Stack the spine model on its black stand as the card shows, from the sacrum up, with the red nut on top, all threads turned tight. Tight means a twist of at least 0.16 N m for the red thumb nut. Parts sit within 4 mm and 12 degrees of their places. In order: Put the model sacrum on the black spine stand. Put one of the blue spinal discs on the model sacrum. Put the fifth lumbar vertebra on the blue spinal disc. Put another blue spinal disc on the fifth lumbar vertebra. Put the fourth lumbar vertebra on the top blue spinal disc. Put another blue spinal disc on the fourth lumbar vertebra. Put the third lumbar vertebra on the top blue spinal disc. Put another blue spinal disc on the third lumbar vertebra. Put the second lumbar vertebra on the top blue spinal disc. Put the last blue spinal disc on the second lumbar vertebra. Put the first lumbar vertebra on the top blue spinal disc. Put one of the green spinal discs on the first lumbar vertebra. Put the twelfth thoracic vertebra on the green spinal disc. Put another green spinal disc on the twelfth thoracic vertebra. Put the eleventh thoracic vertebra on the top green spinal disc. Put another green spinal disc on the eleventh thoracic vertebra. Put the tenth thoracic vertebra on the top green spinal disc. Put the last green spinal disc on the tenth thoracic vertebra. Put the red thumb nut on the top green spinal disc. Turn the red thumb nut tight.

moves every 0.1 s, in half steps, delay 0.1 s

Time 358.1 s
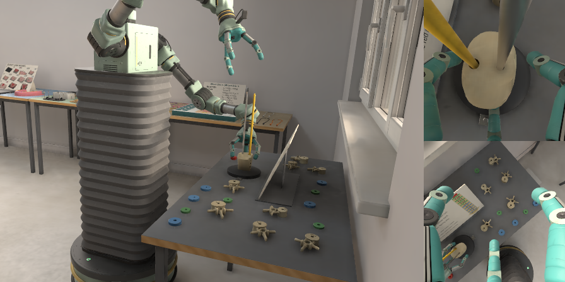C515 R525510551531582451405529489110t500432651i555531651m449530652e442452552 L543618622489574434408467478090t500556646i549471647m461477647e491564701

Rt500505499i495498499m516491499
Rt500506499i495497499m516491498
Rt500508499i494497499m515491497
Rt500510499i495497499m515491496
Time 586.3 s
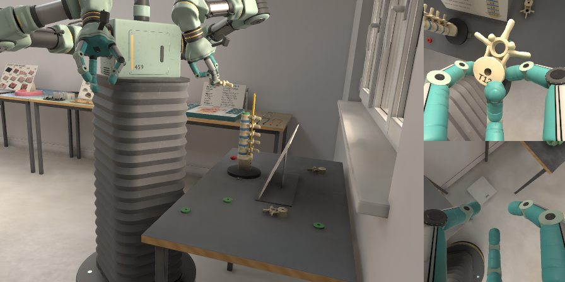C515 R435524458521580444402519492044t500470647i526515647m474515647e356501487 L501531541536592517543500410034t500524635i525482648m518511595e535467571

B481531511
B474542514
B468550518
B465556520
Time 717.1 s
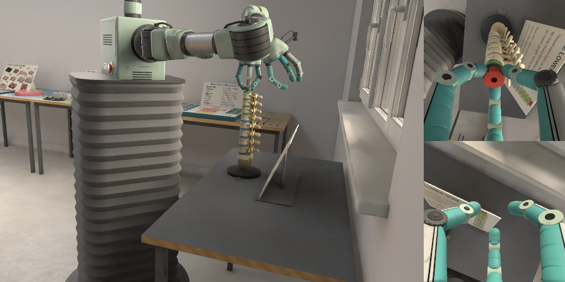C515 R569525549560580499471520406043t500470646i526515647m474515646e524496483 L540539619500600500594500535024t500520646i518491646m483491646e492501666

L496496500500642500500e504500495
L496496500500642500500e503502497
L496496500500642500500e502504494
L496496500500642500500e503506493
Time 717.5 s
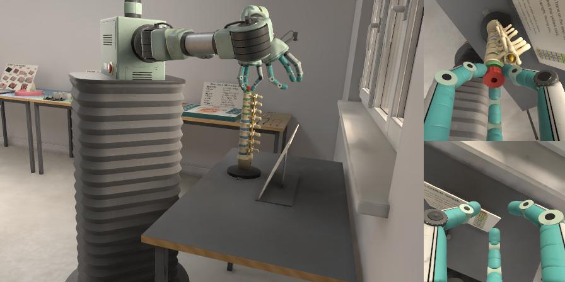C515 R569525549560580499471520406043t500470646i526515647m474515646e524496483 L540539619500600500589500455024t500520646i518490646m483490646e492501666

L496496498500642500500
L496496498500642500500
L496496498500638500500
L497496501500618500500
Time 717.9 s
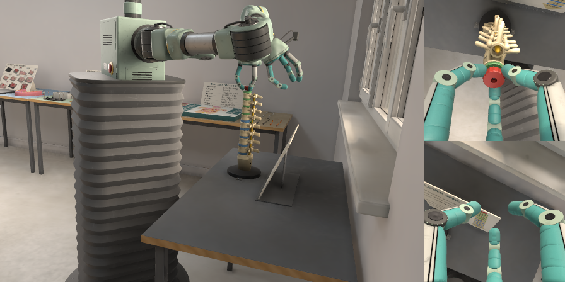C515 R569525549560580499471520406043t500470646i526515647m474515646e524496483 L540539619500600500529500404024t500519646i517490646m482490646e492503665

L497496501501590498500
L497496501501554498500
hold
hold
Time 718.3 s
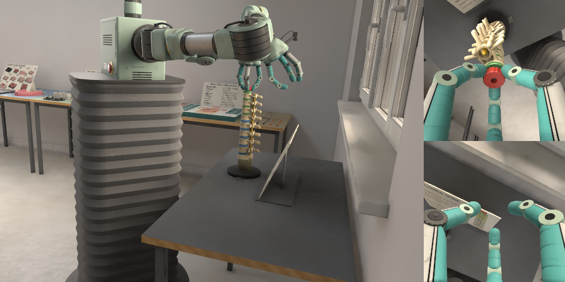C515 R569525549560580499471520406043t500470646i526515647m474515646e524496483 L540539619501600500471500404024t500519646i517490646m482490646e492508664

hold
hold
L497496501500498500500t500495498i492505497m509503497
L497496501500494500500t500499500i500500501m501500500
L496496500500472500500t500502500i501499500m499499500
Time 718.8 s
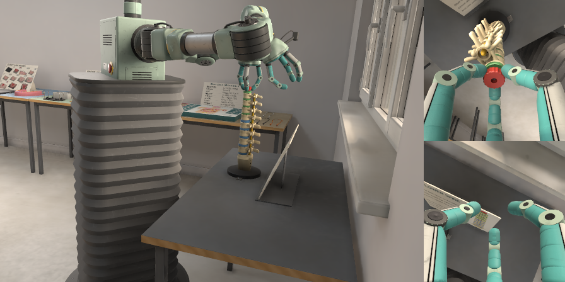C515 R569525549560580499471520406043t500470646i526515647m474515646e524496483 L540539619501600500468500405025t500520646i517490646m481490646e492508663

L496498500500446500500t500503500i502499500m498499500
L497498501500410500500t500504499i503498499m498499499e500478504
L497498501500382500500t500503500
L495496502498364499500t500501500
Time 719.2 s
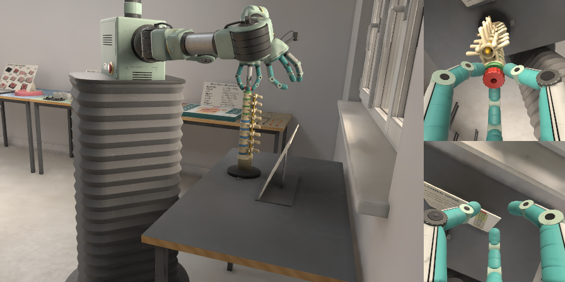C515 R569525549560580499471520406043t500470646i526515647m474515646e524496483 L541539619500600500501500400031t500523645i520488646m479488646e492505664

L495496502499358497500t500501500i502499500m499499500
L495496502499358497500t500502501e499458508
L497496501500358500500m499499501
L497496501498358499500
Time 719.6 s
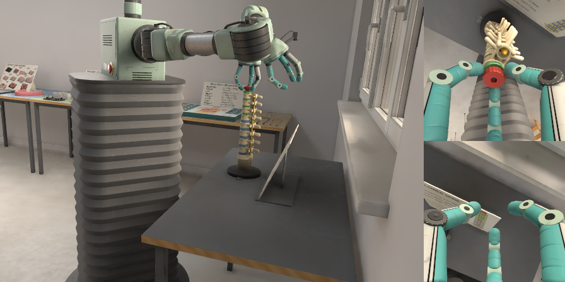C515 R569525549560580499471520406043t500470646i526515647m474515646e524496483 L540539619501600501573500432035t500525646i522487646m478488646e491498667

L497498501498358499500i501500500
L495498502498358499500
L495496502500358500500
L497496503500356500500
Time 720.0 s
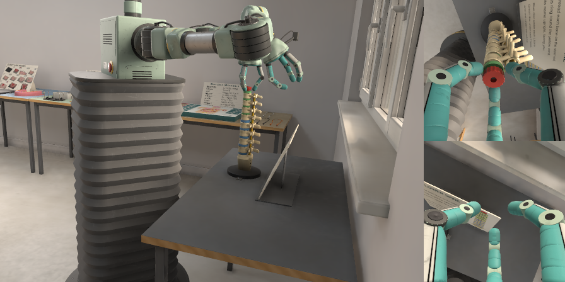C515 R569525549560580499471520406043t500470646i526515647m474515646e524496483 L540539619500600500600500507036t500526647i523487646m477487647e490490668

L497496501500356500500
L497496501500356500500
L496496500501358498500
L497496501501358498500
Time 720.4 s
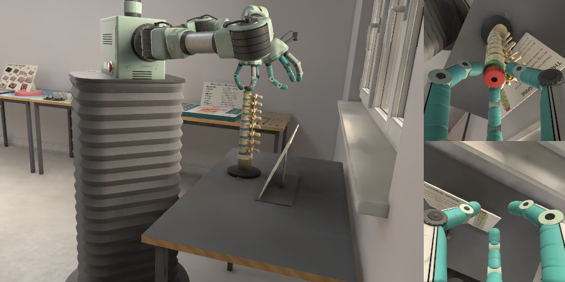C515 R569525549560580499471520406043t500470646i526515647m474515646e524496483 L540539619500600500562500579036t500526647i523487646m477487647e489480668

L496496500501358498500
L497496503498358499500
L497496503498356499500
L497496503500356500500
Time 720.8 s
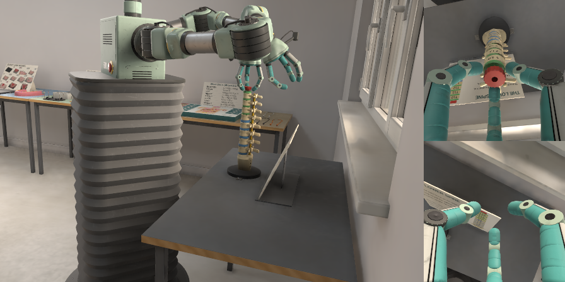C515 R569525549560580499471520406043t500470646i526515647m474515646e524496483 L540539619500600500485500599037t500526647i523487646m477487647e487472665

L497496501500356500500e494472473
L497496501500358500500e499488482
L496498500501358498500e501502492
L496498500501358498500e502504494
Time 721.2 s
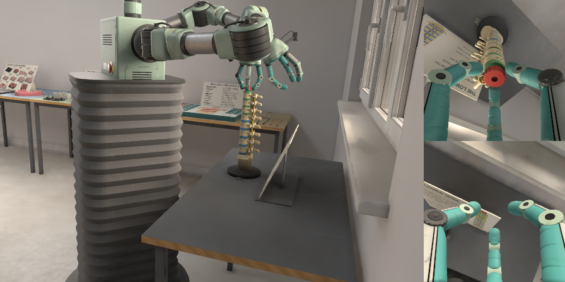C515 R569525549560580499471520406043t500470646i526515647m474515646e524496483 L541539619500600500417500555037t500526647i523487646m477487647e486465662

L495498502501358498500e504504495
L495498502500358500500e503508497
L496496500500358500500e505510498
L497496501500356500500e504508495
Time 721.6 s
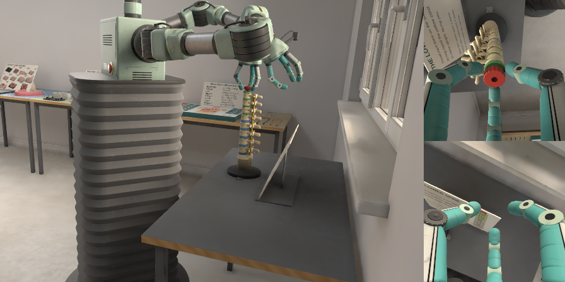C515 R569525549560580499471520406043t500470646i526515647m474515646e524496483 L540539619500600500403500477037t500526647i523487646m477487647e485465662

L497498501501356498500e503506497
L497498501501356498500e502496490
L496498500501362498500
L496496500500382500500
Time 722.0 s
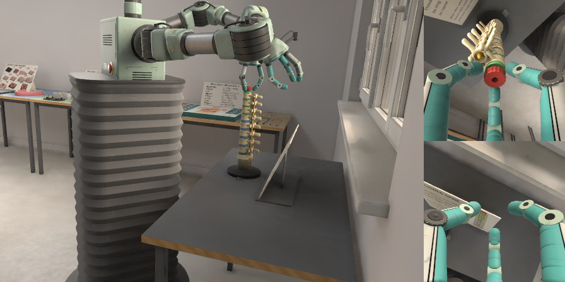C515 R569525549560580499471520406043t500470646i526515647m474515646e524496483 L541539619500600500451500413037t500526647i523487646m477487647e486465662

L496496500500410500500
L497496501500446500500
L497496503
hold
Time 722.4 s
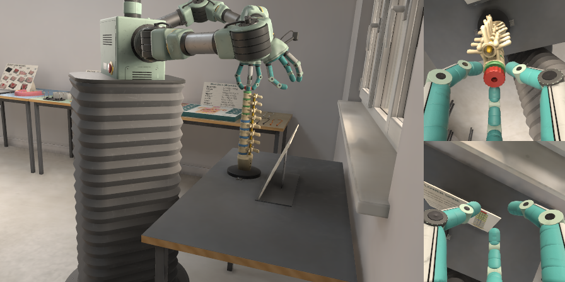C515 R569525549560580499471520406043t500470646i526515647m474515646e524496483 L541539619499600500499500400037t500526647i523487646m477487647e484461658

hold
hold
hold
L496498500t500495500i497502500m505503500
hold
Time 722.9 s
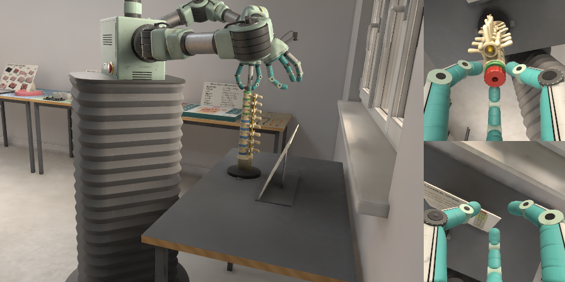C515 R569525549560580499471520406043t500470646i526515647m474515646e524496483 L540539619499600500500500400037t500526647i523487646m477487647e484460658

L496498500500502500500t500495500i497502501m505503500
L496498500500506500500t500495500i496502501m505503500
L497498501500528500500t500500499i496502500m501500499
L497498501500554500500t500501499i495503499
